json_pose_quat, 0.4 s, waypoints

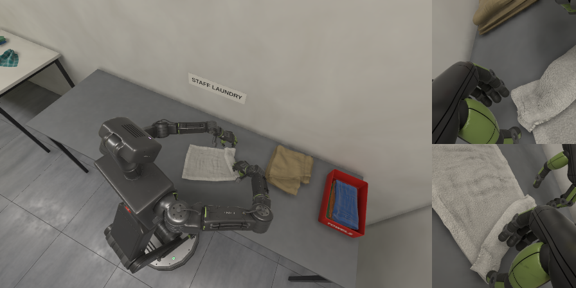R 504 -188 58, 0 1 -100, 27 96 1, 44, tips 15 17 124, 21 76 125, 4 76 125, -12 77 122, -28 79 109. L 614 -10 60, 12 1 -99, -68 73 -8, 44, tips 15 -17 124, 21 -77 125, 4 -76 125, -12 -77 121, -27 -78 110. Base. Camera -36 -420 1215, 43 34 -83, 70 -72 7
{"right": {"position": [0.504, -0.188, 0.058], "rotation": [0.001, 0.136, 0.991, 0.004], "gripper": 0.044, "thumb": [0.015, 0.017, 0.124], "index": [0.021, 0.076, 0.125], "middle": [0.004, 0.076, 0.125], "ring": [-0.012, 0.077, 0.122], "little": [-0.028, 0.079, 0.109]}, "left": {"position": [0.614, -0.010, 0.060], "rotation": [0.057, -0.365, 0.929, -0.019], "gripper": 0.044, "thumb": [0.015, -0.017, 0.124], "index": [0.021, -0.077, 0.125], "middle": [0.004, -0.076, 0.125], "ring": [-0.012, -0.077, 0.121], "little": [-0.027, -0.078, 0.110]}, "base": [0.000, 0.000, 0.000]}

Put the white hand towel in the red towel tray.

{"right": {"position": [0.492, -0.182, 0.088], "rotation": [0.000, 0.060, 0.998, 0.005], "index": [0.021, 0.077, 0.126], "ring": [-0.013, 0.077, 0.122]}, "left": {"position": [0.607, -0.005, 0.087], "rotation": [0.048, -0.360, 0.931, -0.020], "index": [0.021, -0.078, 0.124], "middle": [0.005, -0.077, 0.125], "ring": [-0.012, -0.077, 0.122]}}
